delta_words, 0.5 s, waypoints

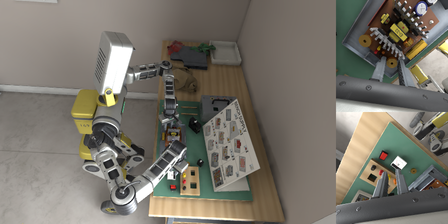R 85 1023 487, 0 100 0, -74 0 67, 19. L 59 1116 819, 0 100 0, -88 -1 -47, 28. Base. Camera 1988, 4 76 64, 100 -5 0

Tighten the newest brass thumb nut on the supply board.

R right 0 L right 1 ccw 6 close 11 B500500500
